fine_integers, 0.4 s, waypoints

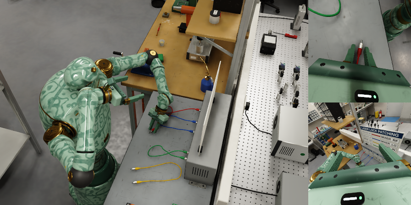R 366 -47 566, 54 79 -29, 81 -58 -8, 110. L 373 159 15, -21 -48 -85, -91 41 0, 27. Base. Camera 752 -866 1475, -22 63 -75, 95 32 -1
36638,-4666,56564,-19239,-9153,-13658,11000,37330,15853,1546,14455,-22232,4071,2671,0,0,0

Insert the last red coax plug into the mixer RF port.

36713,-4633,56545,-19242,-9153,-13655,11000,37435,15814,2152,14552,-22172,4096,0,12,-3,-2
